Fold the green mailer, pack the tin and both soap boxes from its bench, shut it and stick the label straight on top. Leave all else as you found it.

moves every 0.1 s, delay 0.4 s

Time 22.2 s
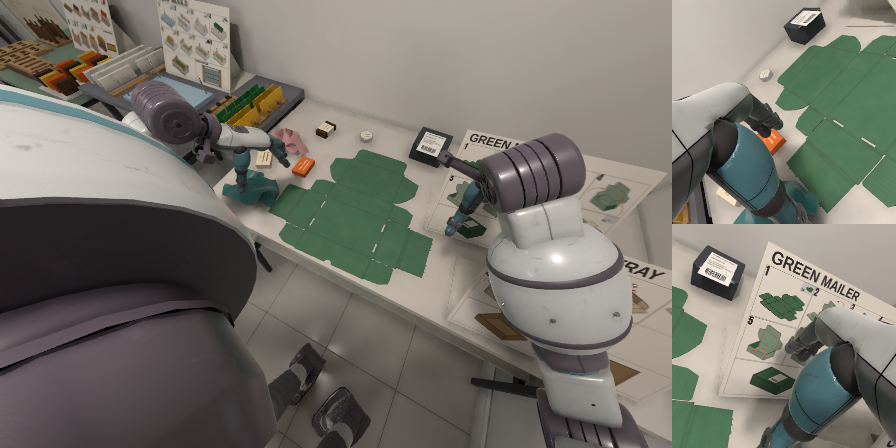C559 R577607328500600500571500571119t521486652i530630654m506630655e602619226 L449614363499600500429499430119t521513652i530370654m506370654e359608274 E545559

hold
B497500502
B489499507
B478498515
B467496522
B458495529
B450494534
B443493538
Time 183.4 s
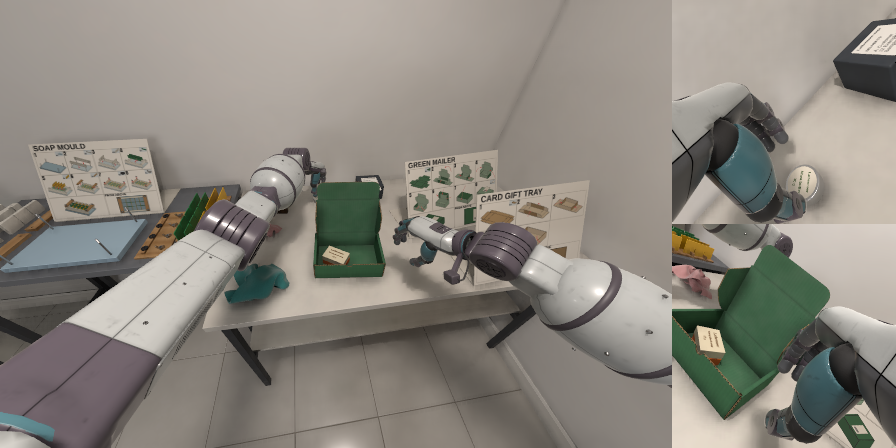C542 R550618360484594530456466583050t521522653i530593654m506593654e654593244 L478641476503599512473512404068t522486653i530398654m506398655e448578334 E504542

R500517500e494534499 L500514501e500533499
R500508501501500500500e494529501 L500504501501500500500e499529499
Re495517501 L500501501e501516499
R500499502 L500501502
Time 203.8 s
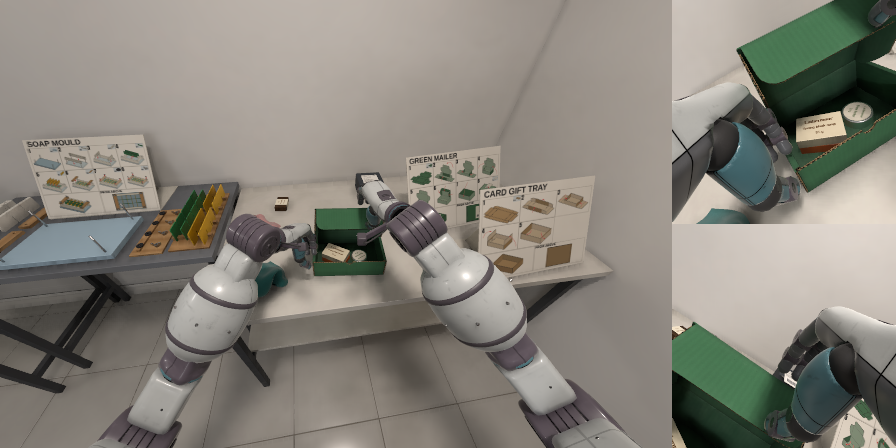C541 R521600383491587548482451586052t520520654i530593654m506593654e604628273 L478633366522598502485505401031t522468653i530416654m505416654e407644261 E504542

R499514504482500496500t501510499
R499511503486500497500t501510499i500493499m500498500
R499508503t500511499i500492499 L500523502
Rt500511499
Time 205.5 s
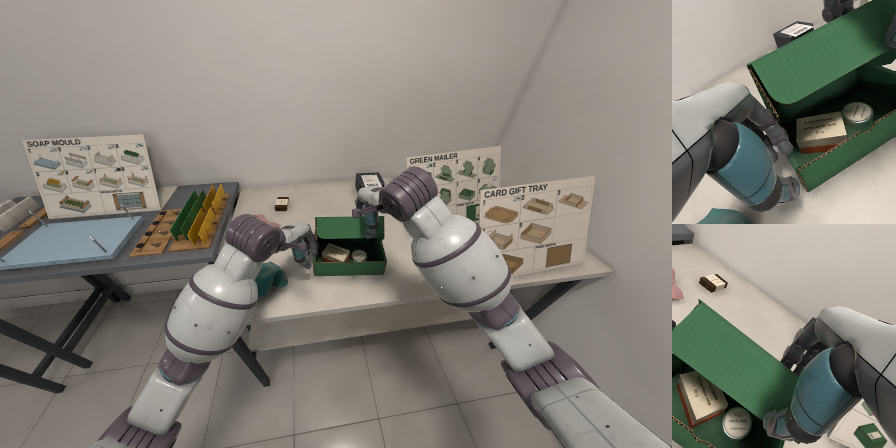C541 R522609378496598520480480596052t521520653i529594654m505592654e602626278 L478633366522597502485505401031t522468653i530416655m505416654e407644261 E504542

Li499488502
hold
hold
R500511506500500500500t499514498i500492499m500499500 Li499488502
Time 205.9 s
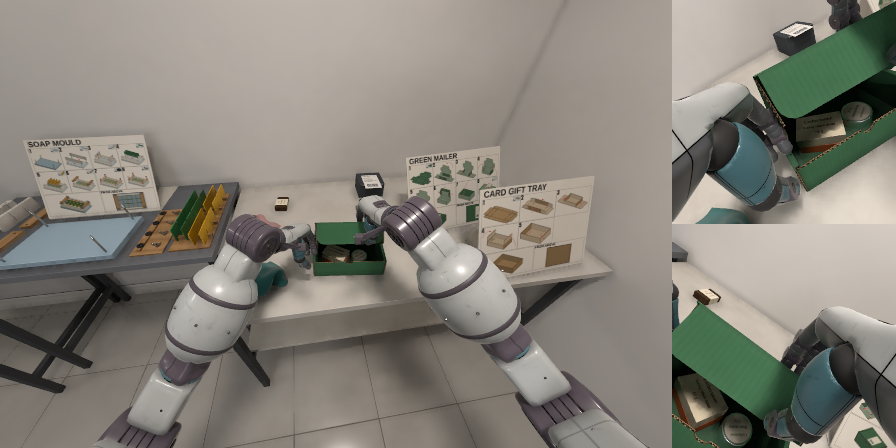C541 R522612376493594533481466592051t521521653i529593654m506591653e606629270 L478633366522597502485506401032t522468653i530415655m505416654e407644261 E504542

R500514505502500500500
R500515504503500500500t499512498i500493499 Li499489502
R500514504503500500500t500507499i500495500m500498500
R500513504503500500500t500502500i500498501m500500501
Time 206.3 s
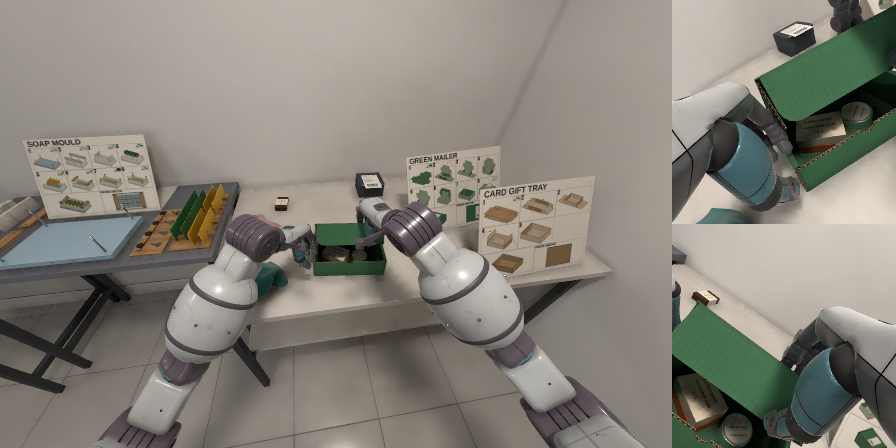C541 R522612376493594534481465592050t521521653i529593654m506591653e606630269 L478633366522597502485506401031t522468653i530416655m505416654e407644261 E504542

R500513504503499501500
R500512504504499501500
R500511504504500500500
R500509504
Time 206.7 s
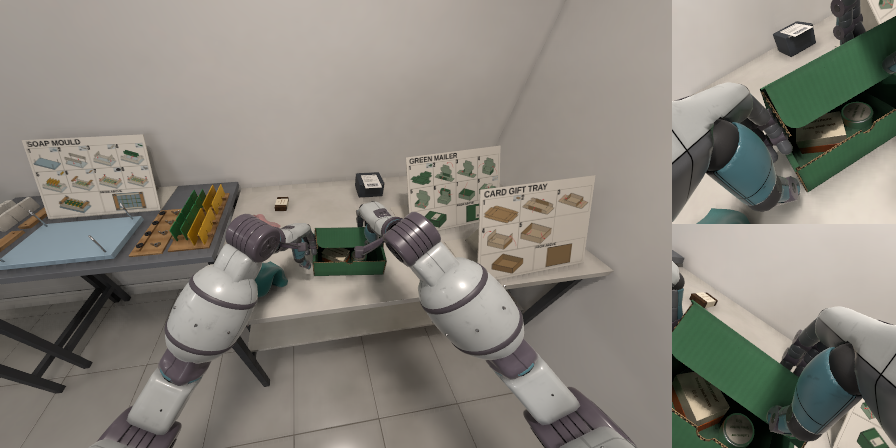C541 R522616376493592539482460590042t521527652i529590654m506589653e606632264 L478632366522597502485506401031t522468653i530416655m505416654e407644261 E504542

Li499489502
hold
hold
R500509501506500502500
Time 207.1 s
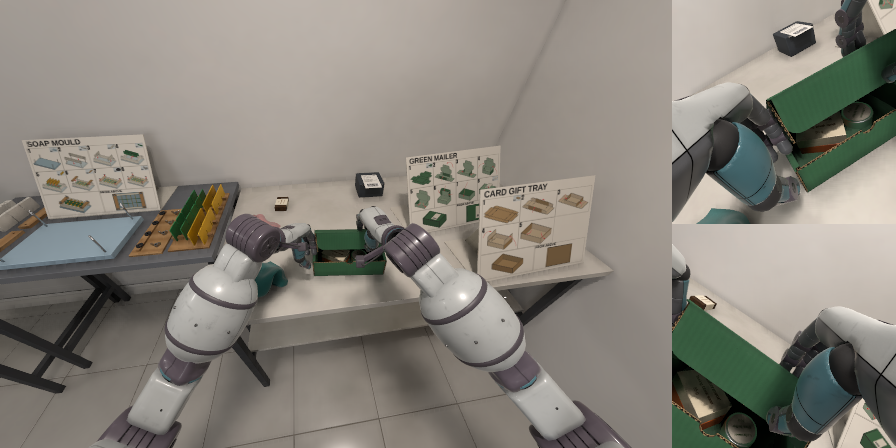C541 R522619376492590544482456588043t521526653i529589655m506590654e607634260 L478632366522597502485505401031t522468653i530416655m505416654e407644261 E504542

R500514497512500503500
R500516494511500502500 Li499488502
R500515495507500501500t500504500i500496500m500497500
R499514497500500500500i500494499
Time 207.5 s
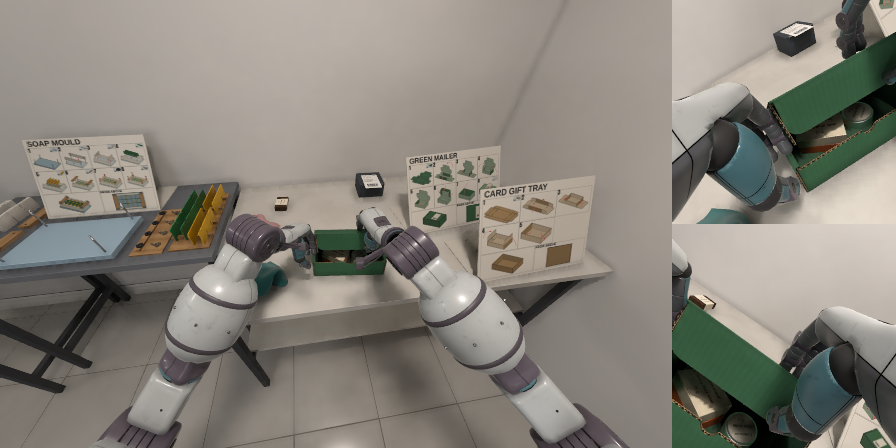C541 R522619376491589545482454587042t521527653i529589655m506590654e607635257 L478633366522597502485505401031t522468653i530416655m505416654e407644261 E504542

R499513498493500498500
R499511500488500497500i500494499
R499510500486500497500e504490521
R499510501490499498500e503493514 Li500489502
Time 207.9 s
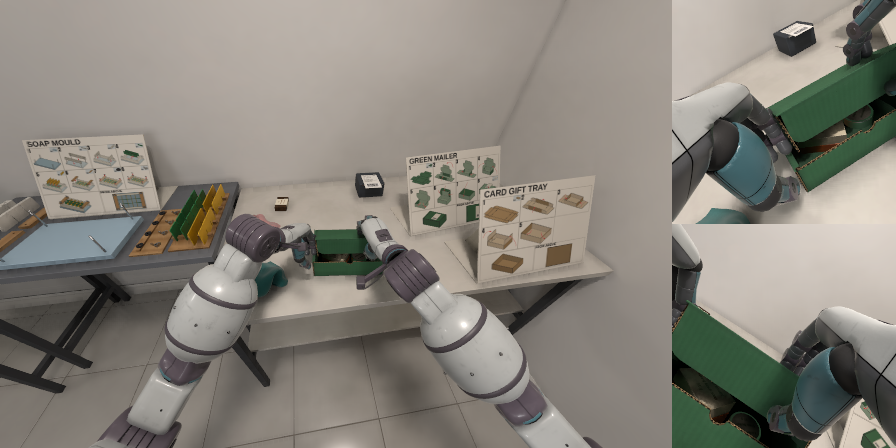C541 R522623373489583555484444581042t520528653i529591655m506589654e607639247 L478633366522597502486505401031t522468653i530416654m505416654e407644261 E504542

Rt501503499e501497505
hold
R499507503498500500500 Li500489503
hold
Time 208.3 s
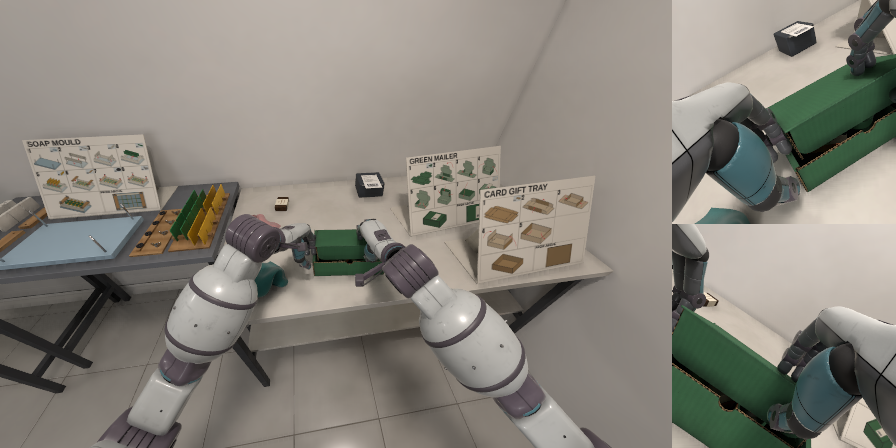C541 R522626371492590543482456588043t521527653i529591655m505591655e608636253 L478633366523597502486505401031t522468653i530416654m505416654e407644261 E504542

R500503504500500500500
hold
hold
Li499488503
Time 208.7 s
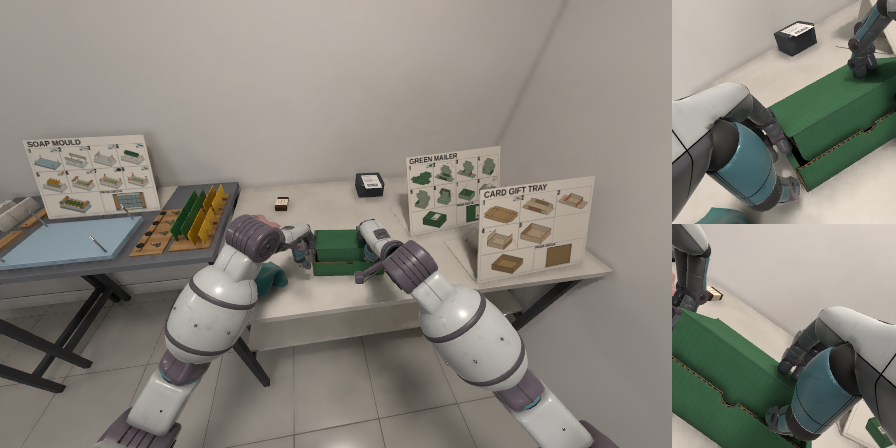C541 R522626371492590542482457589044t521526653i529591655m505591655e607636254 L478633366523597502486505401031t522468653i530416654m505416654e407644261 E504542

R500503503
hold
hold
hold
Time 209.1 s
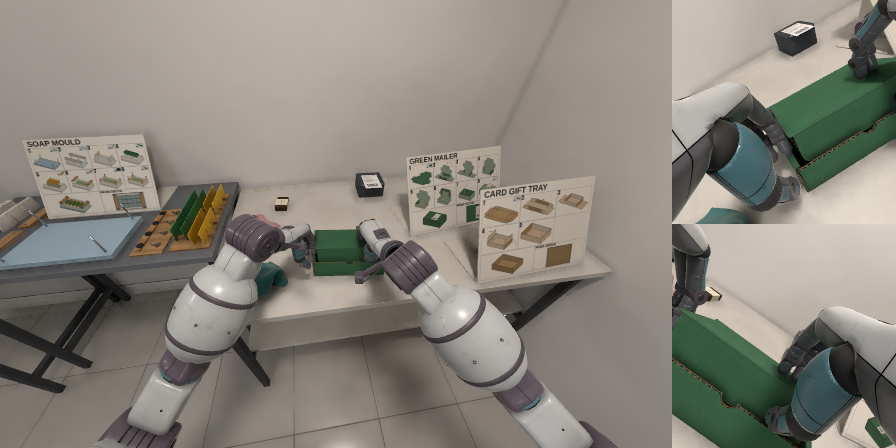C541 R522626371492590542482457588044t521526653i529590655m505591655e607636253 L478633366523597502486505401031t522468653i530417655m505416654e407644261 E504542

Ri500496499m500497499 L500520501
Rt500503500i500498500m500498500 L492504500495502503500
R500503503499500500500t500499500i500501500m500500501 L482486500497505503500
R500504502496500499500m500501500 L473473500501508503500
R500504498492500499500i500501500m500501500 L467469497504511503500i501507498
R500505496489500498500t500501500i500501500m500501500 L467479496505514503500i501510498
R499505496489500498500t500499500i500502500m500501500 L471489497505514503500i500509498
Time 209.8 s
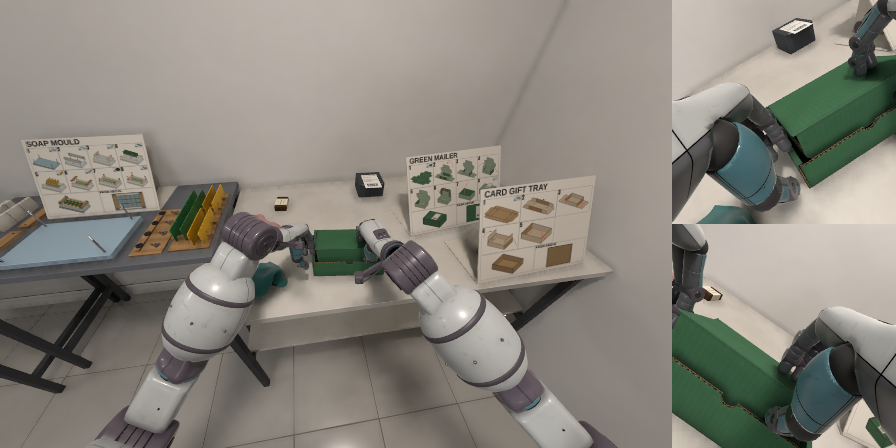C542 R522626370492591542482458589046t521524653i529591655m505591655e607636252 L474630364521598499483503402036t522468653i529406657m505416654e404642261 E504542

R500506497489500498500t500495500i500505500m500504499 L483496498504509502500
R501507497490500498500t500496500 L494500499
R501506497491500498500i500502500m501502499
R500507498492500499500t500499500m501500499
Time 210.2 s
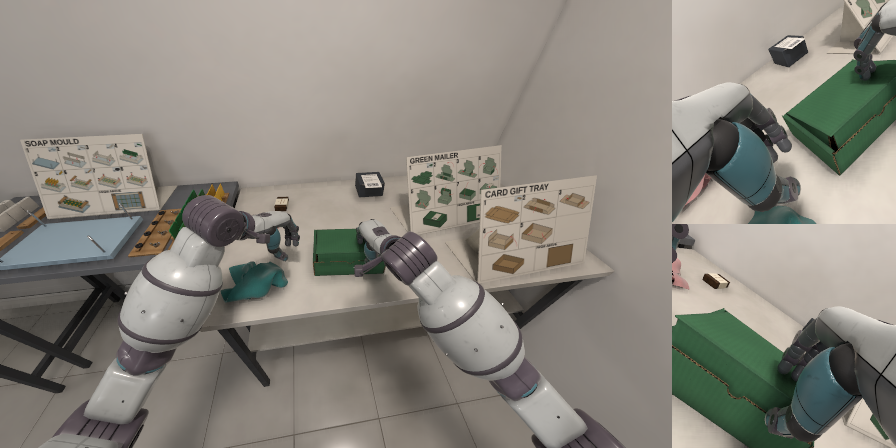C542 R522628369495595529481470594049t521524653i529592655m505594655e607634258 L461620363517599504464509407032t522468653i530414655m505416654e390635261 E504542

R499506499494500499500m501499499
R500506499495500499500m500498500
R500506499496500499500i501498499 L500501500
R500506500497500499500
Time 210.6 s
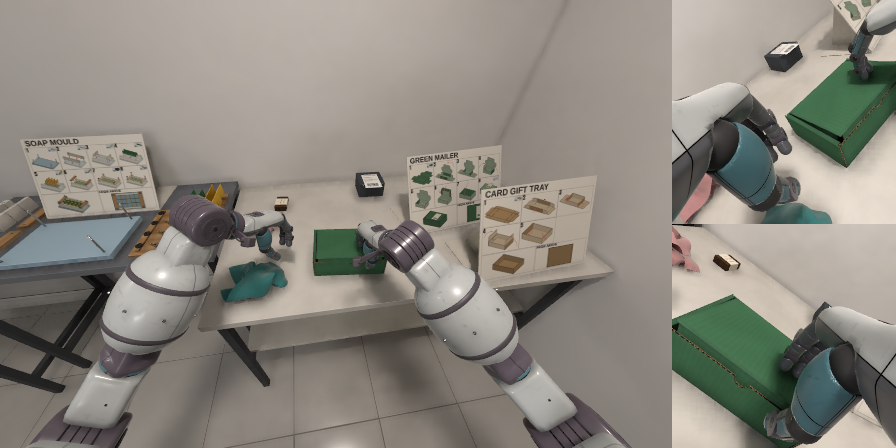C542 R522630367497599517480483597057t521520653i529598655m506598654e605633263 L459620363516599505461511408031t522468653i529416655m505416654e388634260 E504542

R500504500i501498499
Ri500498500
R500503500499500500500i500497500m500500501
hold
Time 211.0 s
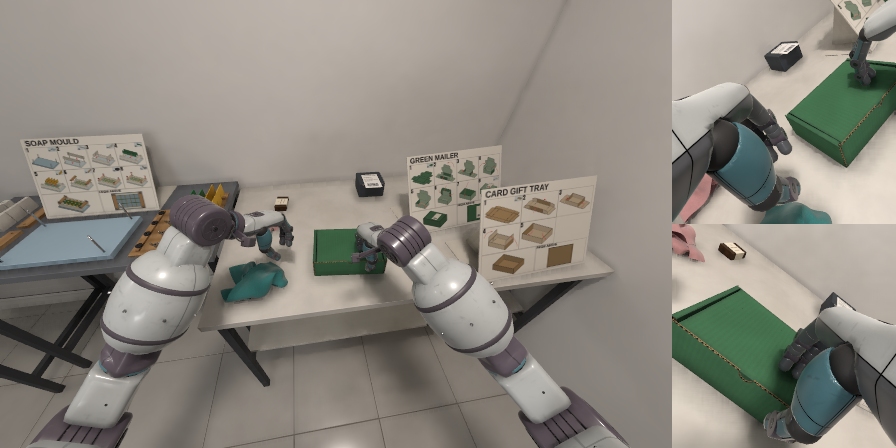C542 R522632367498599511480489597056t521520653i530597654m506596654e604632265 L459620363516599505461511408031t522468653i529416655m505416654e388634260 E504542

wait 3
Ri500499501 L500502501
Rm500501501
Ri500500501
R500504500
hold
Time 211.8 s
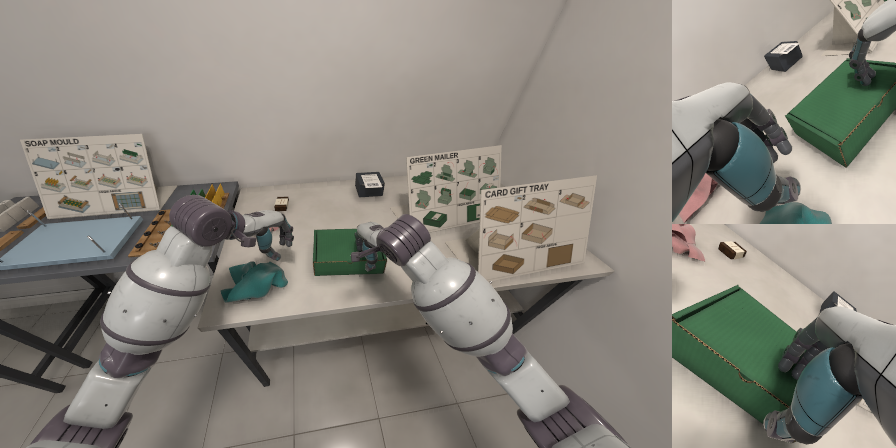C542 R522632367498599511480489597055t521520653i530595654m506596654e604632265 L459620363516599505461511408031t522468653i529416655m505416654e388634260 E504542

R500492501t500503500i500495500m500496500
R501471504500500500500t500505500i500493499m500494499e501489518
R505459514505501501500i500493499m500494499
R511467529511502501500t500504500m500495500
R515480540515503502500t500504500m500496500
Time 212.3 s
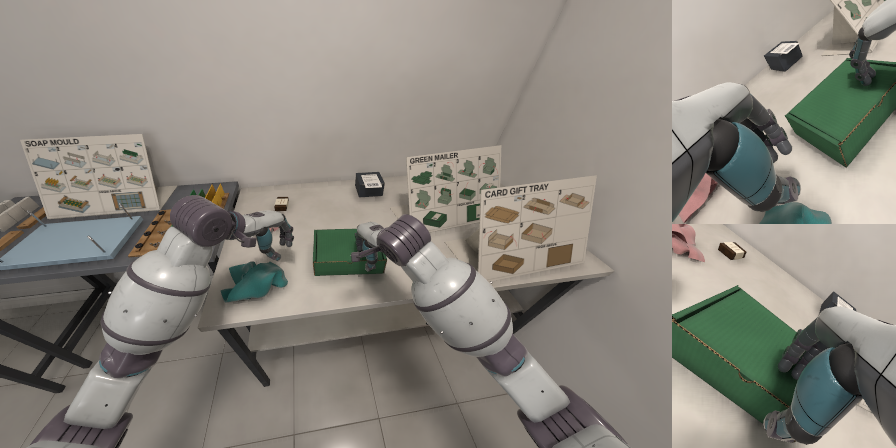C542 R522631367498599511480489597054t521521653i530594655m506595655e604632265 L459620363516599505461511408031t522468653i529416655m505416654e388634260 E504542

R517487545517503503500
R518492547519503503500i500499500m500499500
R517495548519503502500t501508498i500494499m500497499
R516498549518503502500t500501500i500500501m500500501e496504498
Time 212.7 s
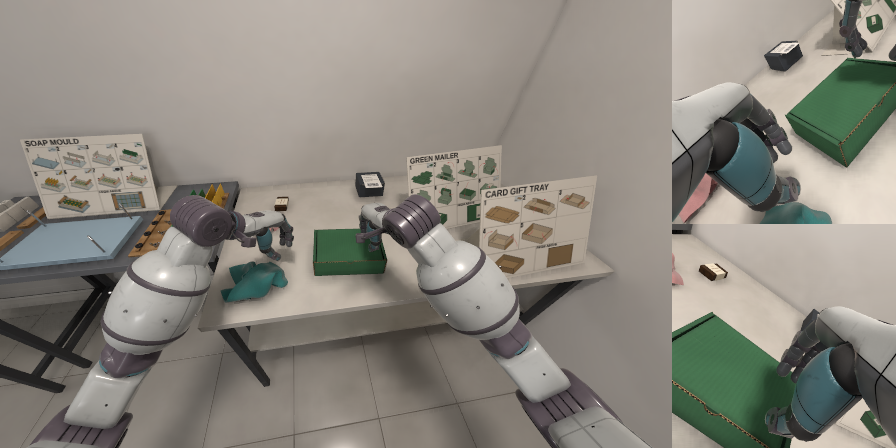C542 R526616379497597525483475595041t521526653i530587654m506588654e605628271 L459620363516599505461511408031t522468653i529416655m505416654e388634260 E504542

R515502550516502502500t500505500i500498500m500498500
R513508550514501502500t499497501i500503500m500501500
R512512550513501502500i500502500m500501500
R511515550511501501500
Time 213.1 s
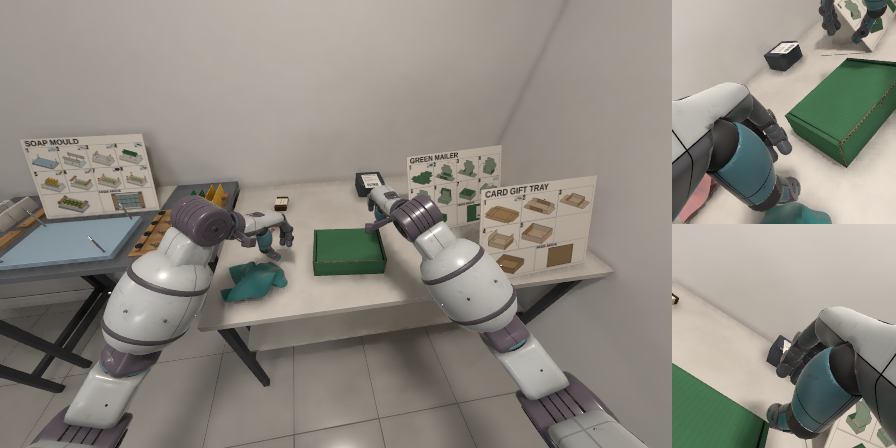C542 R533613401495587548489451587033t522532652i530584654m506586654e604629271 L459620363516599505461511408031t522468653i529416655m505416654e388634260 E504542

R510516550510500501500t500499500
R510516551511500501500e480498517
R510517550511500501500
R510516550510500501500
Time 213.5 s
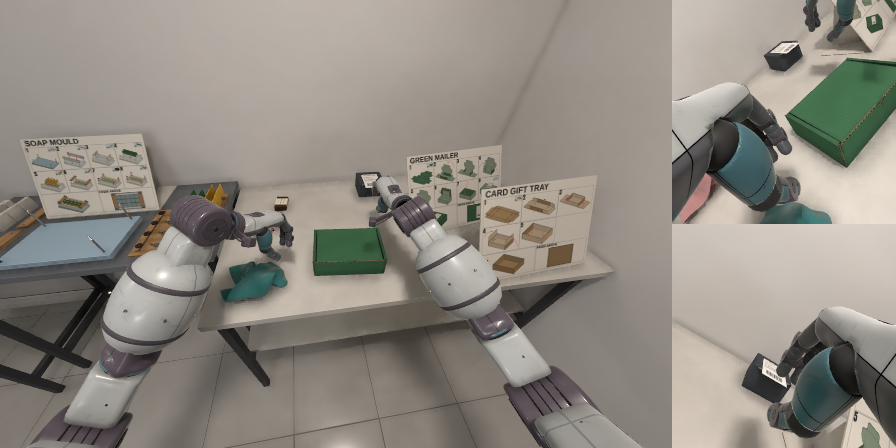C542 R539616423494578562491437577037t521529653i530587655m506587654e598629274 L459620363516599505461511408031t522468653i529416655m505416654e388634260 E504542

R510516550510500501500
R507513538508501500500
R502508518504501500500
hold
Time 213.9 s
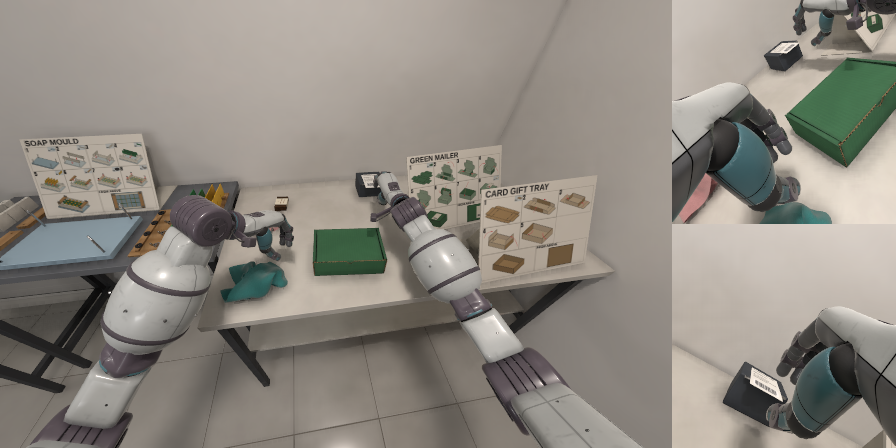C542 R543622446492568573492427568037t521529653i530587655m506587655e589627283 L459620363516599505461511408031t522468653i529416655m505416654e388634260 E504542

hold
L500500499
hold
hold
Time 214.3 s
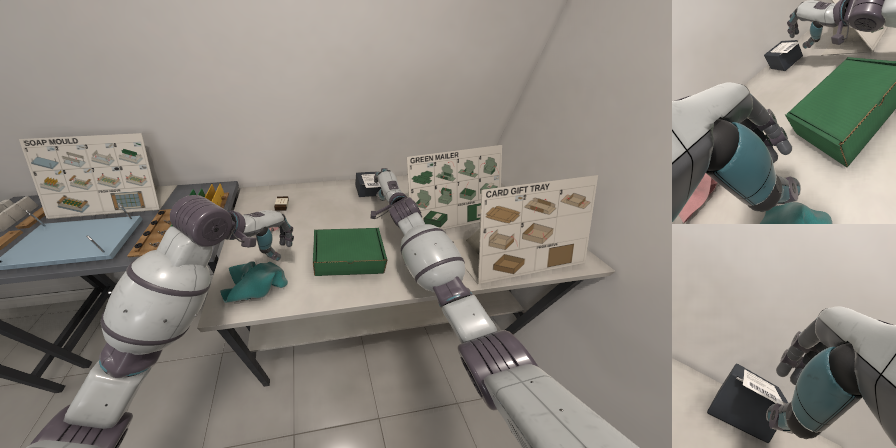C542 R545625456492563577493423563037t521529653i530587655m506587655e581626288 L459620363516599504461511408031t522468653i529416655m505416654e388634260 E504542

R499501501
hold
hold
hold
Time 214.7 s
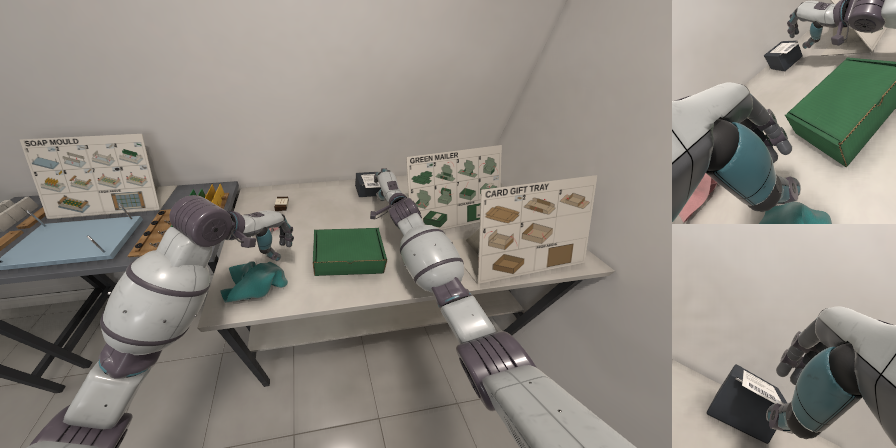C542 R545626456492563577493422563037t521529653i530587655m506587655e581626288 L459620363516599504461511408031t522468653i529416655m505416654e388634260 E504542

R498512516
R497522531
R496520533
R496512526
R498504514500500500500
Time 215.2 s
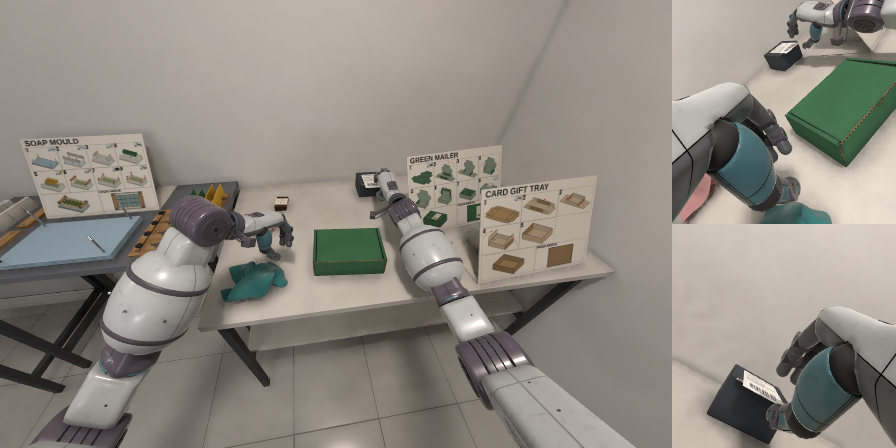C542 R544626457492563577493422562037t521529653i530587655m506587655e578625291 L459620363516599505461511408031t522468653i529416655m505416654e388634260 E504542

hold
hold
hold
hold
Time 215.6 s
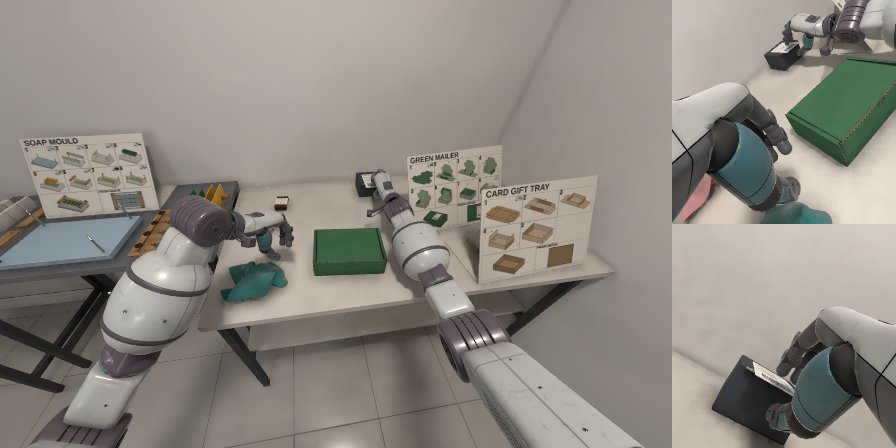C542 R543633470492563577493422563037t521529653i530587655m506587655e569618300 L459620363516599504461510408031t522468653i529416655m505416654e388634259 E504542

hold
hold
R500499500
hold
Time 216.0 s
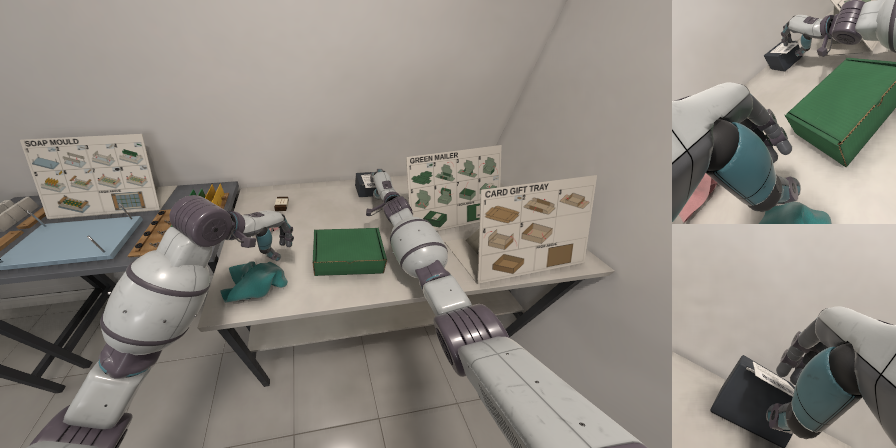C542 R543633470492563577493422563037t521529653i530587655m506587655e569618300 L459620363516599505461511408031t522468653i529416655m505416654e388634260 E504542

hold
hold
Rt500503500i500496500m500496500
Rt500505500i500495500m500495500
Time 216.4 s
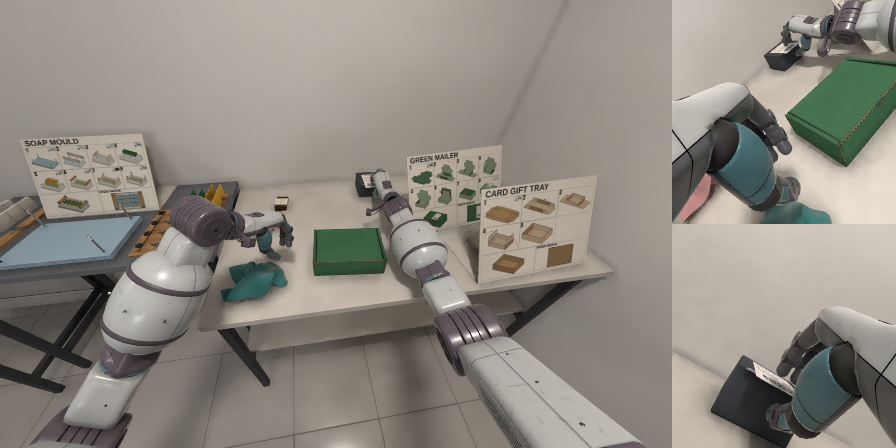C542 R543633470492563577493422563037t521529653i530587655m506587655e569618300 L459620363516599505461511408031t522468653i529416655m505416654e388634260 E504542

Ri500495500m500495500
Rt500504500i500495500m500495500
Rt500504500i500495500m500495500
Ri500495500m500495500
Rt500504500i500495500m500495500
Rt500504500i500495500m500495500
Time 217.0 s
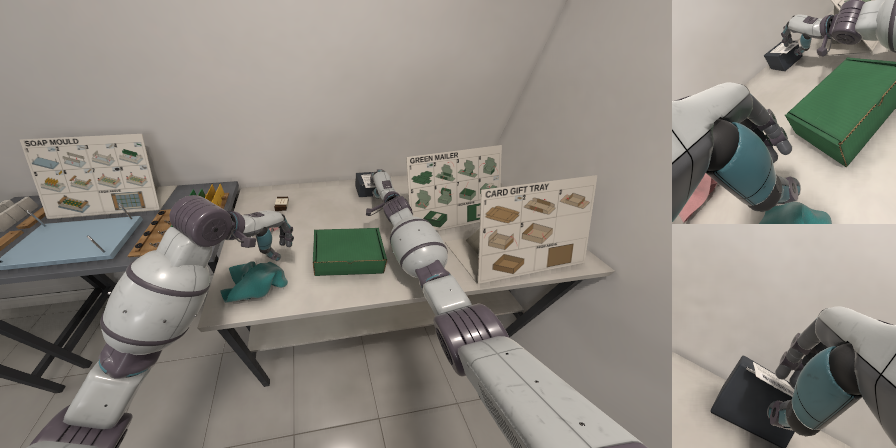C542 R543633470492563577493422563028t521534653i530582655m506582655e569618300 L459620363516599505461511408031t522468653i529416655m505416654e388634260 E504542

Rt500504500i500494500m500495500
Rt500504500i500494500m500495500
Rt500504500i500494500m500500499
Rt500504500i500499499
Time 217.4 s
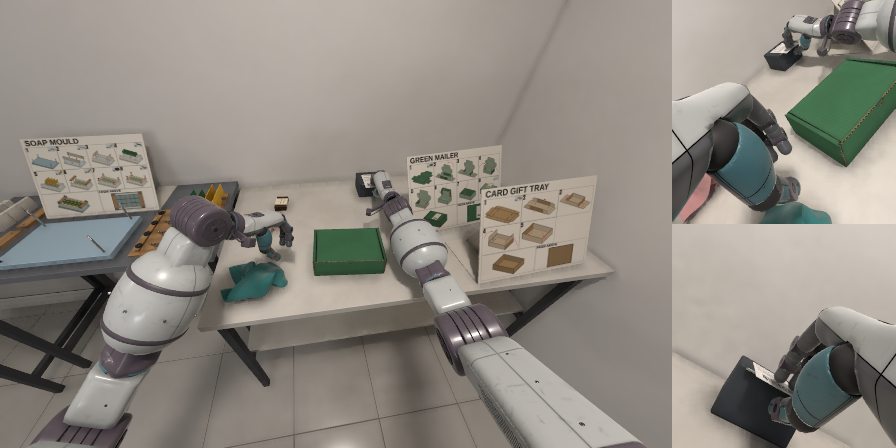C542 R543633470492563577493422563017t522538653i530575655m506575655e569618300 L459620363516599505461511408031t522468653i529416655m505416654e388634260 E504542

Rt500504500i500500499
Rt499505500
Rt499505500
Rt500504499i500495499m500499500
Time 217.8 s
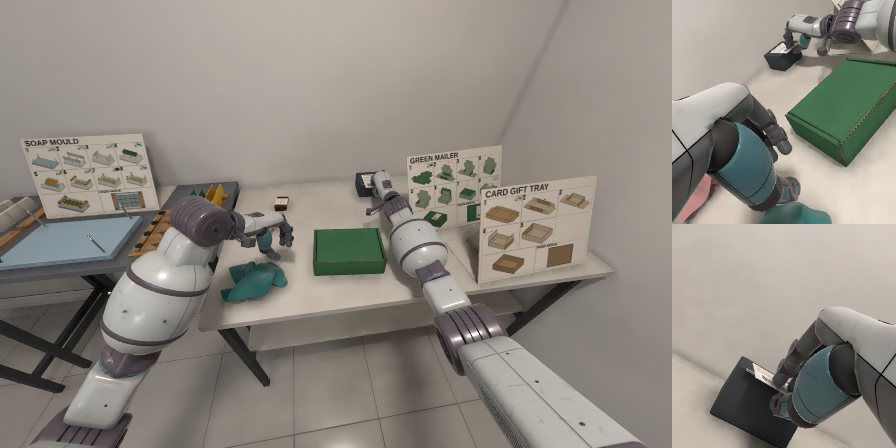C542 R543633470492563577493422562008t522543653i530570656m506572654e569618300 L459620363516599505461511408031t522468653i529416655m505416654e388634260 E504542

Rt502514495i499488496m500496499
Rt503524490i499481493m500492497
Rt503525489i499480491m500491496
Ri499478491m501490496
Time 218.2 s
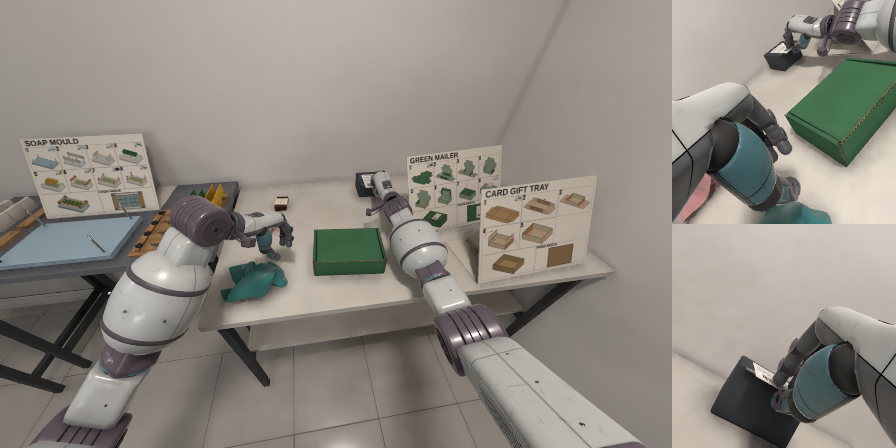C542 R543633470492563577493422562006t521547654i530572655m506573654e569618300 L459620363516599505461511408031t522468653i529416655m505416654e388634260 E504542

hold
Rt503519492
Rm500491496
R500498499
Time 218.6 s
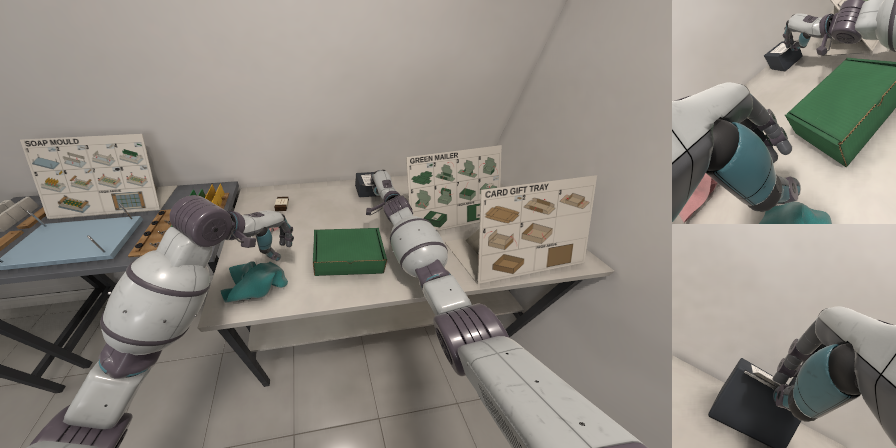C542 R543632471492562578493422562000t521553651i530571655m506572654e569618300 L459620363516599505461511408031t522468653i529416655m505416654e388634260 E504542

R500484498
R500472496501500500500
R501466492505500501500
R501468490507500501500t504520491i500483492m500496498
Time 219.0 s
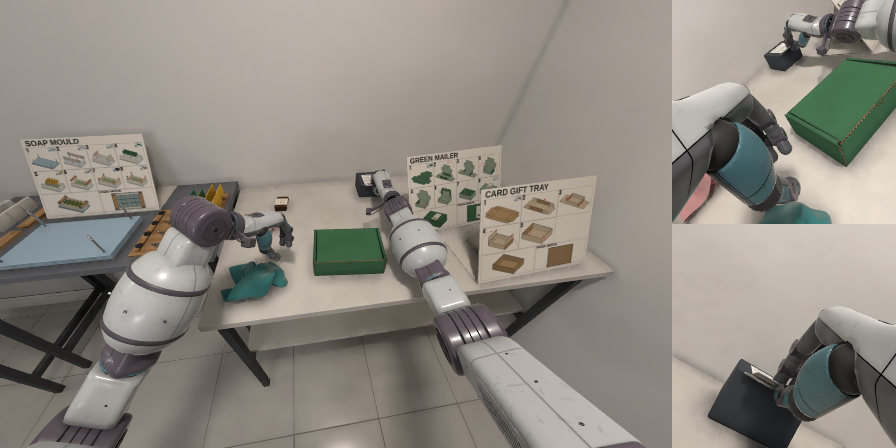C542 R543631470492562578493422562000t521553651i529570655m506571654e569618300 L459620363516599504461511408031t522468653i529416655m505416654e388634260 E504542

R501469490509500501500t504518493i500486494m500497499
R500471489511500501500t504520491i500484493m500496498
R501473486512500501500
R499477477511500501500t504521491i499483492m501495497
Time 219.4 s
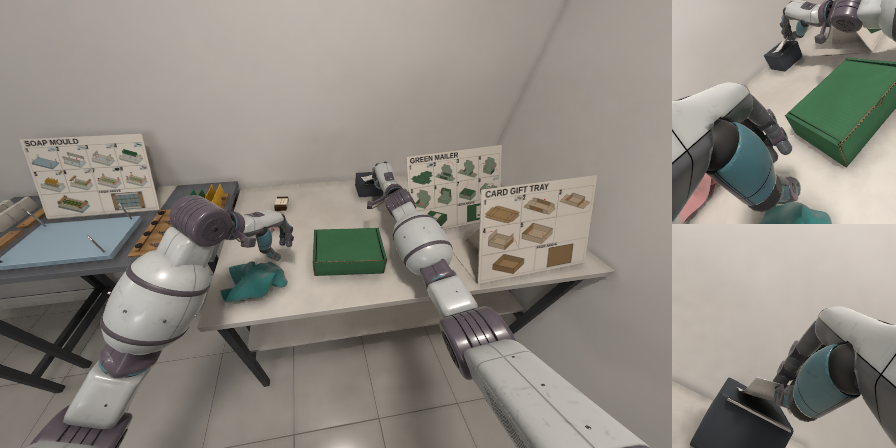C541 R543618468492558581494418557000t521553651i529566654m506568652e572620298 L459620363516599505461511408031t522468653i529416655m505416654e388634260 E504542

R496484465508500501500m501496499
R493492456506501500500
R491497450504501500500
R489500448503501500500
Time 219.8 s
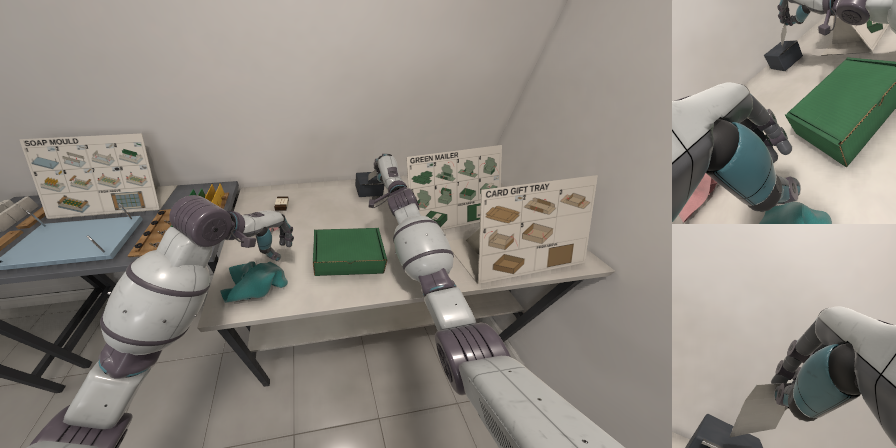C542 R543605461491544589495410544000t522554651i531566654m506566651e569627291 L459620363516599504461511408031t522468653i529416655m505416654e388634260 E504542

R489500447503501500500
R488501447503501500500
R487502448503501500500
R484503449502501500500e483520453
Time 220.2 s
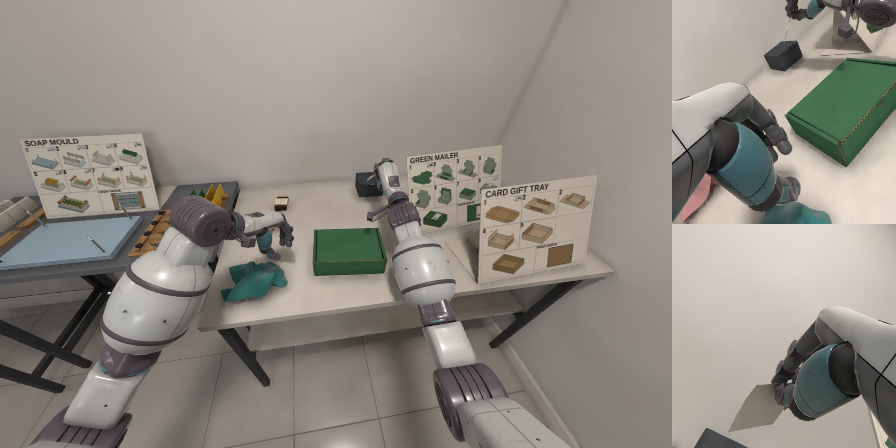C542 R539603440492539592496408538000t522554651i531566654m506566652e566640273 L459620363516599504461511408031t522468653i529416655m505416654e388634260 E504542

R481504450502501501500e478517453
R477506451502501501500e471515453
R473508453502501500500e465512453
R471509454501502500500e465509453
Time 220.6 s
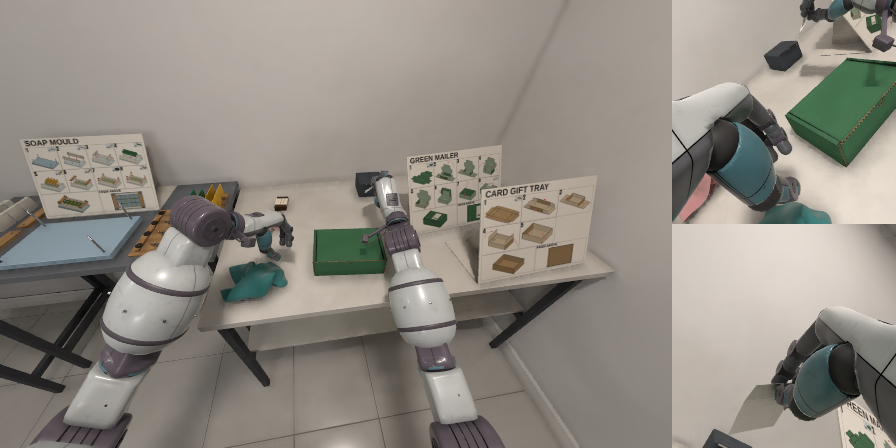C542 R534603417493535593496406535000t522554651i531566654m506566652e561650253 L459620363516599504461511408031t522468653i529416655m505416654e388634260 E504542

R470509455501502500500e467506453
R469509455502501500500e467503452
R469509455502501500500t504520492i498482492e463499450
R476507466e468497461
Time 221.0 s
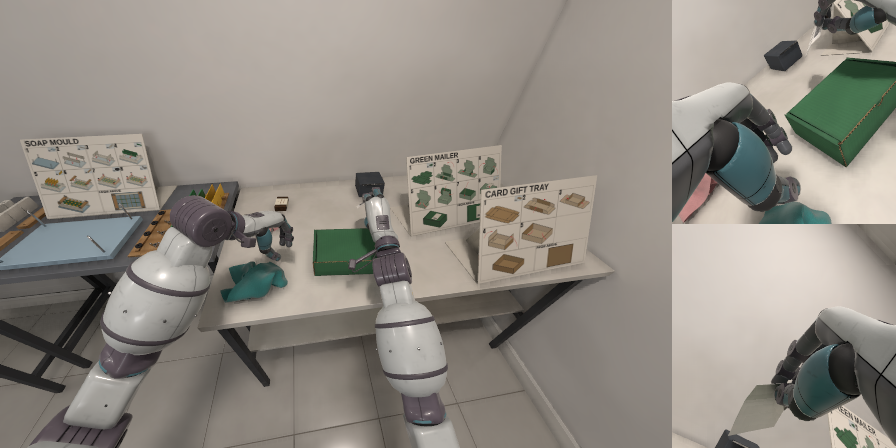C542 R523606396495533594498406533000t522554651i531566654m506566652e548656232 L459620363516599504461511408031t522468653i529416655m505416654e388634260 E504542

R488504484e483498481
Re496500496
Rt505518493
R500501501t504512495i500486494m500499499
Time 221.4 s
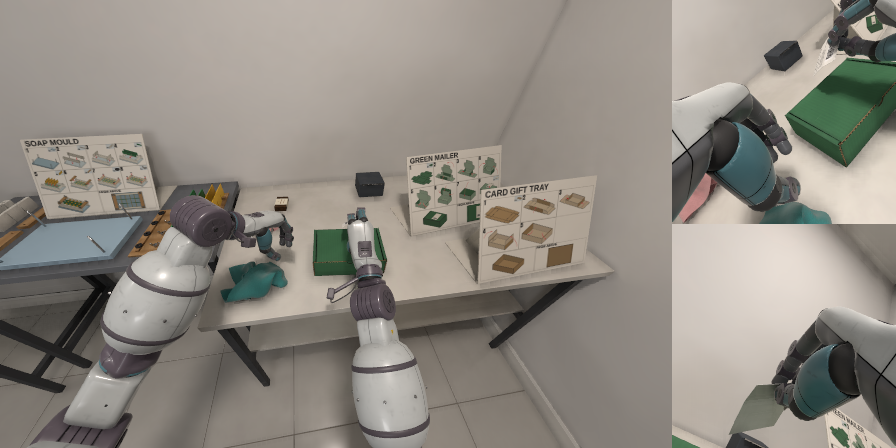C542 R511609378497531595498405531000t521554651i529566654m506566652e534656213 L459620363516599504461511408031t522468653i529416655m505416654e388634260 E504542

Re503500500
Re507501501
Rm500499500e510502502
Re513502503
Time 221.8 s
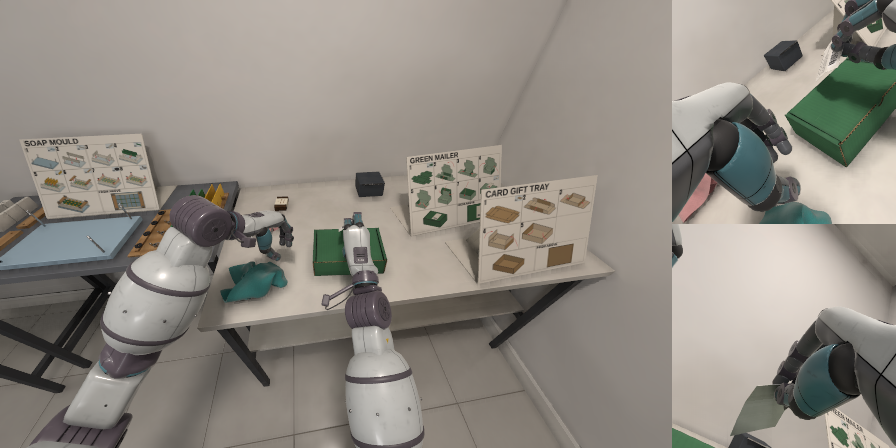C542 R511609377496531595498405531000t521554651i529566654m506566652e532656211 L459620363516599504461511408031t522468653i529416655m505416654e388634259 E504542

Re516502504
Re519502504
Re522502505
Re527502507
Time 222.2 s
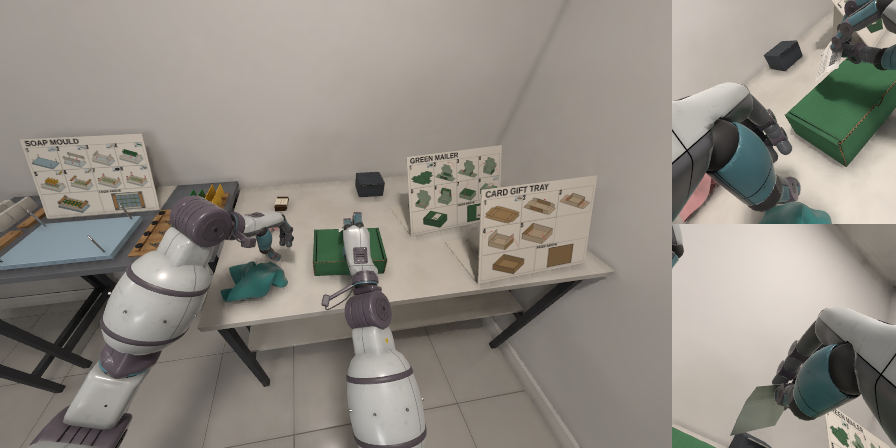C542 R510609377496531595498405531000t521554651i530566654m506566652e536656212 L459620363516599504461511408031t522468653i529416655m505416654e388634260 E504542

Re531501509
Rt505514495i499485494m500498499e534500511
Rt505515494i499484493e536499513
R500499500t505518493i500482492m500497499e538497515
